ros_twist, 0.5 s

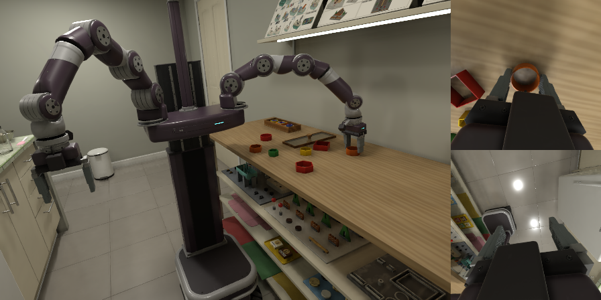R 426 -470 189, 0 0 -100, 0 -100 0, 94. L 336 655 30, 0 11 -99, 100 1 0, 59. Base. Camera 1149 -304 478, -88 34 -33, 39 91 -10

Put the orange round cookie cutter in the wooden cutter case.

right_twist: {linear: {x: 0.001, y: 0.000, z: 0.000}, angular: {x: 0.00, y: 0.00, z: 0.00}}
right_gripper: {position: 0.094}
left_twist: {linear: {x: -0.042, y: 0.002, z: 0.081}, angular: {x: 0.00, y: 0.00, z: 0.00}}
left_gripper: {position: 0.055}
cmd_vel: {linear: {x: 0.000, y: 0.000}, angular: {z: 0.000}}
